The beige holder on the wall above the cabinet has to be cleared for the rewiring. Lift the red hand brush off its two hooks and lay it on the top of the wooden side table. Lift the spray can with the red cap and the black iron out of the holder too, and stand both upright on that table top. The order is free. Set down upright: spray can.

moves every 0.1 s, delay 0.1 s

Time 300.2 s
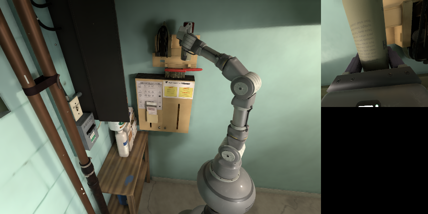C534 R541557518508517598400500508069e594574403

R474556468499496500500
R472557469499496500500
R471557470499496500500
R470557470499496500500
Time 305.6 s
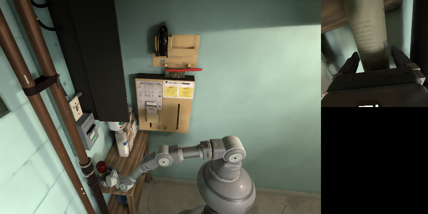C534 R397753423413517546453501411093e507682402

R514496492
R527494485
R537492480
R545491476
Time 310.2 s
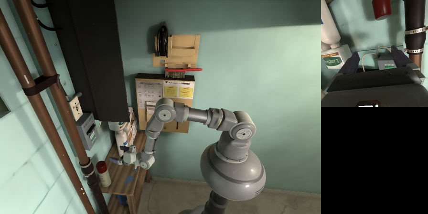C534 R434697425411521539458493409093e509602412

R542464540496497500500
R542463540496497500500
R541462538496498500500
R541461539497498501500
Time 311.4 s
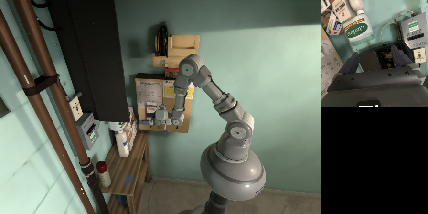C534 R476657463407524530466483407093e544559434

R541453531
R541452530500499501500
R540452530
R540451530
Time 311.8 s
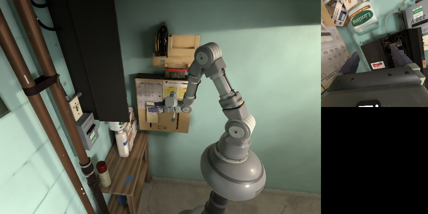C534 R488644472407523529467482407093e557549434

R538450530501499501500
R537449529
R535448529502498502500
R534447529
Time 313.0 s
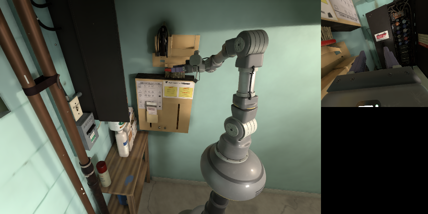C534 R521589501404518522476489404053e590535417

R505435521508492500500
R501436522509492500500
R496447529509492501500
R493460537507494501500
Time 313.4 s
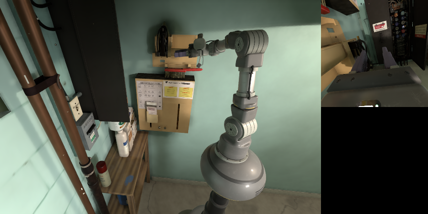C534 R523567509403518515484497401046e591535419

R492478539e482515538
R493491534
R495498519
hold
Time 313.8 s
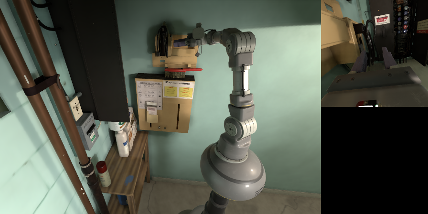C534 R521557521402517510490503401046e585539431

R500499501
hold
hold
hold
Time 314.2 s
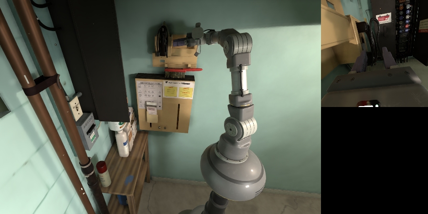C534 R521557523402516511490503401046e584540433

hold
R492500501
R483501502
R474503503
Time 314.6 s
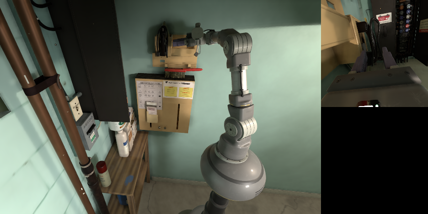C534 R520557523402516511489503401046e584540433

R471504504
R473503503
R478502502
R482502501
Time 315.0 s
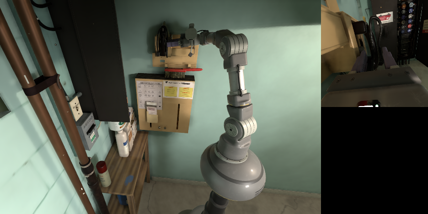C534 R510558525402516511490503401046e581542435

R483502501
R484502502
R483503502
R484503502
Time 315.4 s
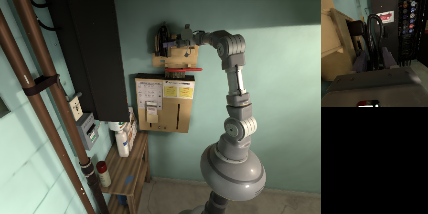C534 R504559525402516511490503401046e578543436

R485502501
R490501502
R495500503
hold
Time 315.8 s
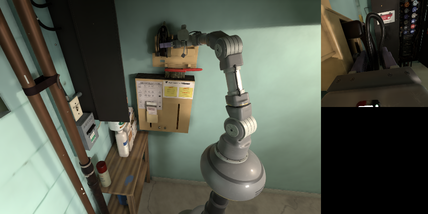C534 R500560526402516511490503401046e577544437

hold
hold
R500500501500500500460
R500500501500500500460
R500500501500500500460
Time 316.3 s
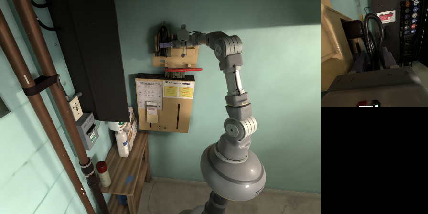C534 R500560526402516511490503401046e577544438

hold
R501500501500500500464
R500501500
R500497500501500500500
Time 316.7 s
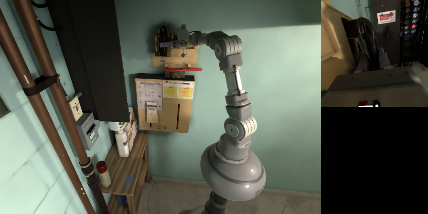C534 R500560526402516511490505401028e577544438

R500491500503500500500
R500481500506500500500
R500469499508499500500
R500456498512499501500
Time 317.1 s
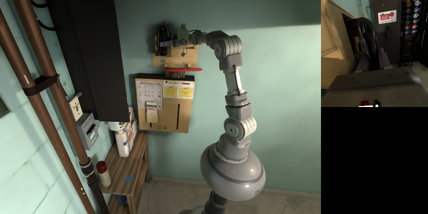C534 R500556527402517512489507401027e577544437

R502445496
R502442497
R501442498
R501448499
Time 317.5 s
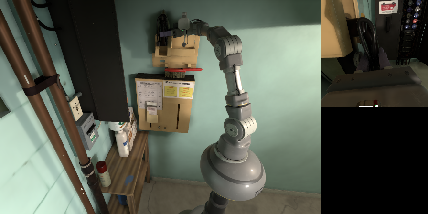C534 R500539527402516512490513401027e577544438

R501455499
R502467498
R502480498
R501491498503500501500
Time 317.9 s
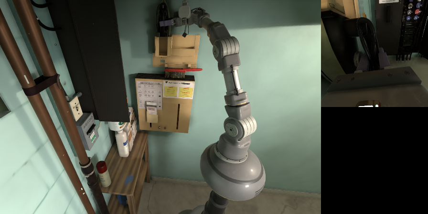C534 R500528527402515512490513401027e576546442

hold
hold
hold
hold
R502492498501500501500
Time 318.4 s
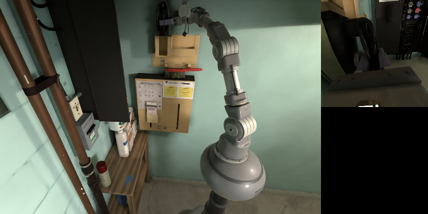C534 R500527527402515512490513401027e576546442

R502488498499500501500
R502487497499500501500
R501489495
R500493490502500501500
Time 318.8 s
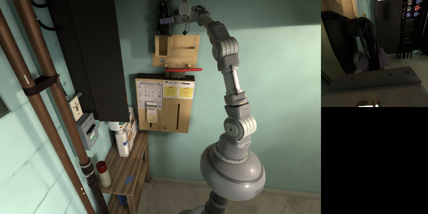C534 R500525526402516511490509401027e576547443

R499494483
R499494474
R498493465504500500500
R497492456
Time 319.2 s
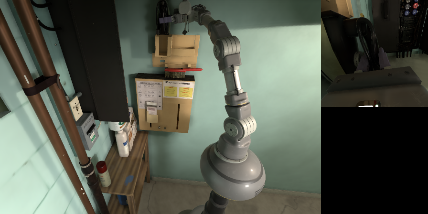C534 R499524521402515511490508401027e578543435

R496491450
R496491448
R496491450
R497492459
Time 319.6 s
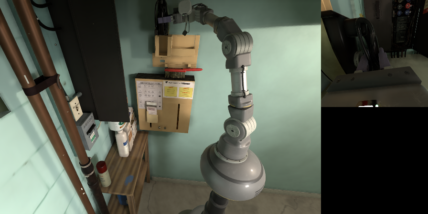C534 R497522505402515512489509401027e584536420

R499493469
R500494482
hold
hold
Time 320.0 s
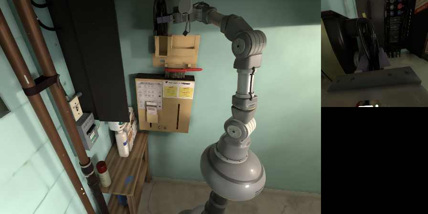C534 R497521496402515512490509401027e588535414

R501497499
hold
R501497498504500501500
R502499498
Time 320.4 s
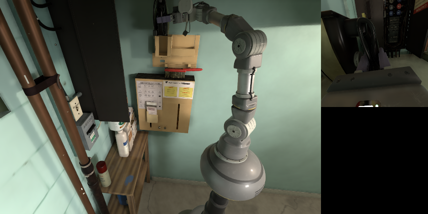C534 R496521496402515511490509401027e588535414

R502504499e500508500
R502512499e499516500
R501520499e499524501
R500527498e501526499
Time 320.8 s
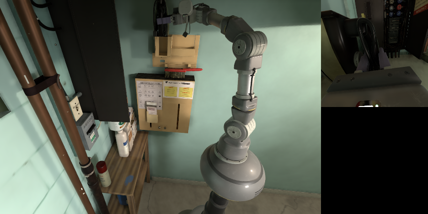C534 R497524496402515512490510401027e588539414

R501530499e502527499
R502528499e501527499
R502524498e500527500
R501522498504500500500e500527500
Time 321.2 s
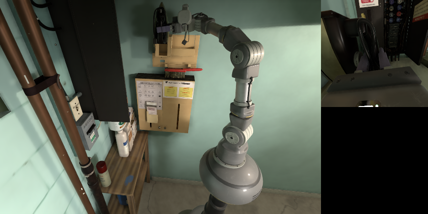C534 R496534496402515512490510401027e588546414

R501524498e500527500
R502523499e500527500
R502524499e500527500
R502523499e500527501
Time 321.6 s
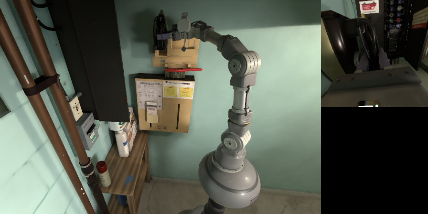C534 R496543495402515512490511401027e588555414

R501524499e500527501
R501522499e500527501
R501518498e499527502
R501510498e499520501
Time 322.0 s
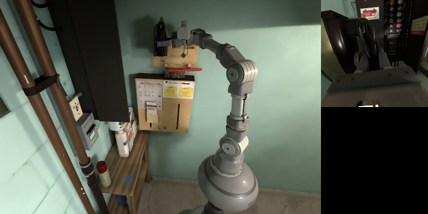C534 R496552496402515512490511401027e588564414

hold
hold
hold
hold
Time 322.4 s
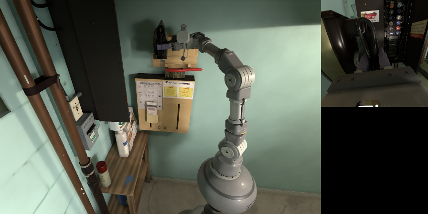C534 R496555495402515512490511401027e588569414

hold
R500505498503499501500
R498513497
R495527494502497501500
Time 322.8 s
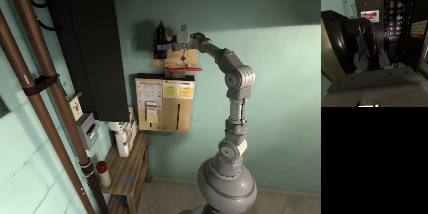C534 R496557495402515511490512401027e588569414

R492538492502496500500
R489550489502495499500
R486558488502495499500
R484562486502495499500
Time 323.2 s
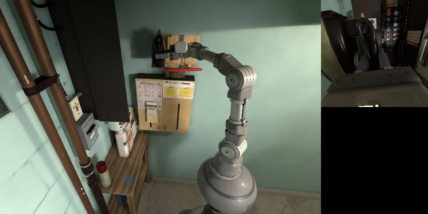C534 R492573493401514506495511401027e588569413

R483563484502495499500
R483563482502495499500
R483562481502496499500
R483561480502496500500
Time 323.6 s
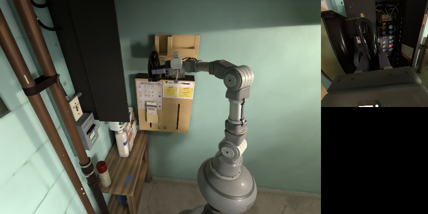C534 R486596487401515501501511401027e585570414

R482560479502496500500
R481560478502496500500
R480559477
R480559475503497499500
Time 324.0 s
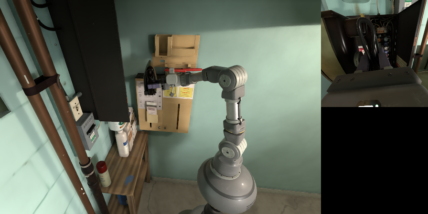C534 R479617480401514497505511401027e580571418

R480559474
R480558473502497500500
R479557473502498500500
R478557472502498500500
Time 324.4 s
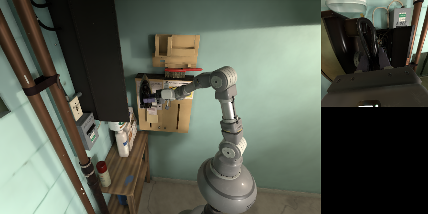C534 R472638472401515494507511401027e571575424

R478556471502498500500e463518513
R478555470
R478555470
R477554469502499500500
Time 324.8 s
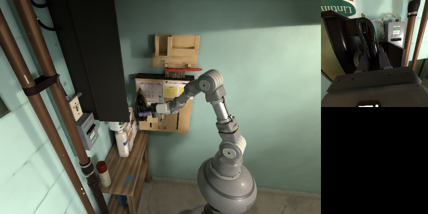C534 R465655463401515493509511401027e561580427

R477555469
R477554468
R477554469
R476554469e456539502
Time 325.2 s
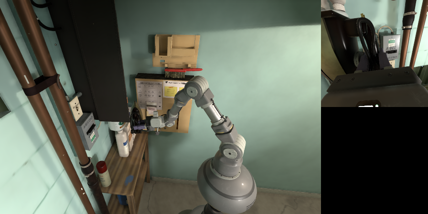C534 R455677452401515492509511401027e543593432

R476554470e457542500
R475554471503499500500e458545498
R476554472e461547497
R476555473e463550496
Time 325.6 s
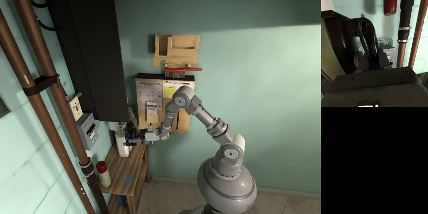C534 R447697442402516492510511401027e529608432

R475555475502500500500e466552495
R474556478502501500500e468555493
R473555483e471557492
R472554496503503501500e476558496
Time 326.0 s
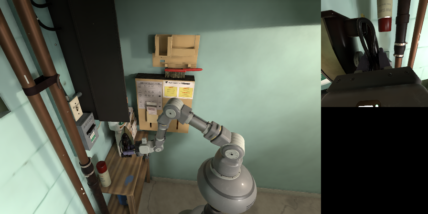C534 R437717434402516492510511401027e517626430

R470550509503504501500e482558501
R465544521503505501500e487557504
R459539526502504501500e491554502
R452534522503503501500e492556498
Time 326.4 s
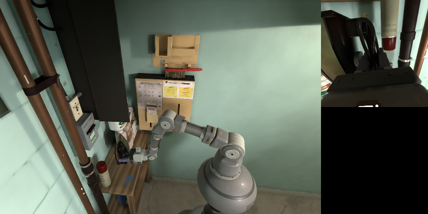C534 R425735439401516496506511401027e512646431

R449533515503502501500
R452532508
R460533504
R475530503
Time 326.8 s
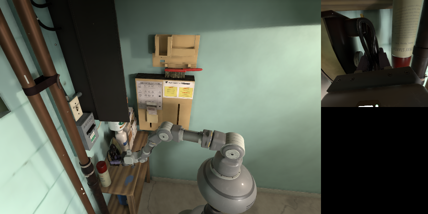C534 R409746442401517497505510401027e511662430

R488525502
R498518501
R501511500
R501505500500500501500
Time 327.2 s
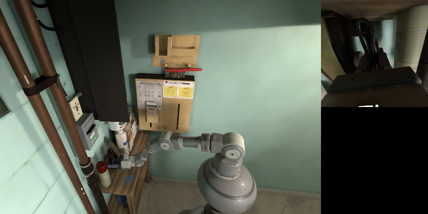C534 R405757443401516498504511401027e513681428

R500502500495500501510
R500501500494500500509
hold
hold
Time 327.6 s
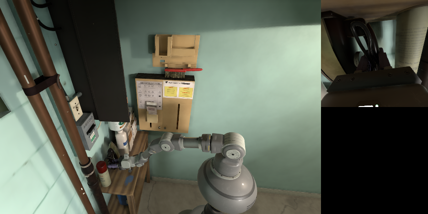C534 R405758443401516497504507400037e514683428

R500501500
hold
R501500501499500500506
R501500499
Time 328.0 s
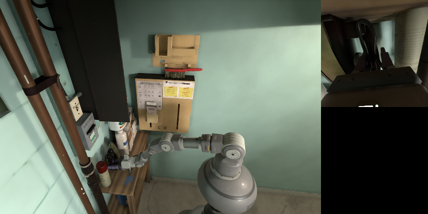C534 R405758442401516497504506400036e514683428

R501500498500500500512
R501500497
R500500496
hold
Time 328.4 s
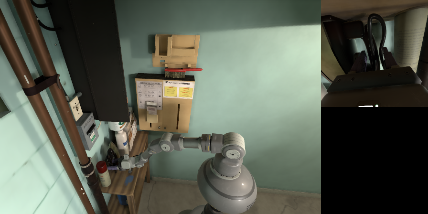C534 R405758442401516497504506400048e514683428

hold
hold
hold
hold
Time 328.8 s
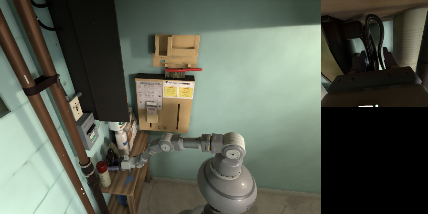C534 R405758441401516497504506400048e513683428

hold
R507499500
R514498500
R520497501
R524497501
R531495501
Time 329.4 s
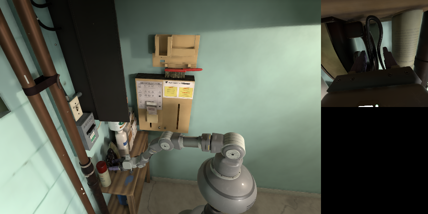C534 R408758441401516497504505400048e513679429

R541492501
R552486505501502500500
R558479510502504499500
R555469520506509498500
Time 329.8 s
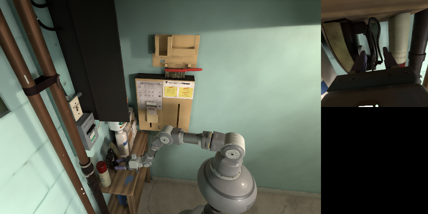C534 R421755442401516498503506400048e512669433

R547458528510514497500e502441502
R541451534513518496500
R538447536513520495500
R539446536513520494500
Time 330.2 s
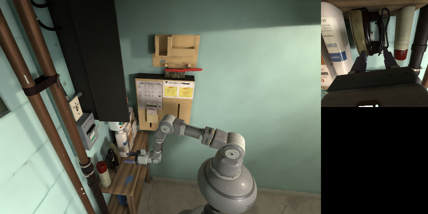C534 R440741451403519516487517402048e514645434

R539445536514520493500
R540445534514520492500
R541444532514520492500
R542444530514520492500
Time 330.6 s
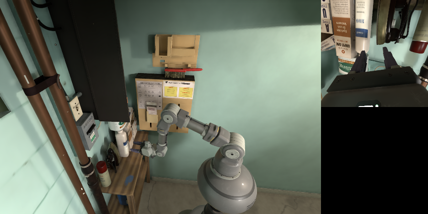C534 R453723463411522540468534411048e519624431

R543443529514519492500
R543443527514519491500
R544442526514519490500
R545442524514519489500
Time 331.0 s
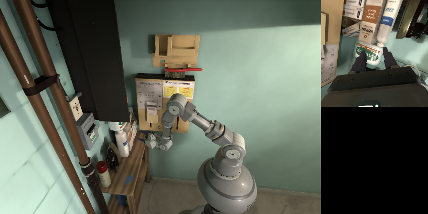C534 R467704473424522561455550426048e527606424

R545442522513519489500
R546441520513519488500
R546440519513518488500
R547440518513518487500
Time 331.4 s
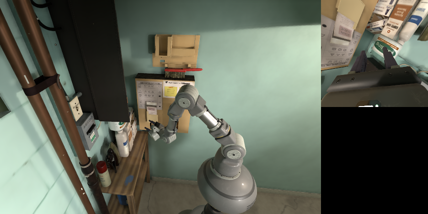C534 R482684480442520579449567445048e539591415

R547441517512518486500
R548442518511519486500
R548443519510519486500
R549443521509518486500
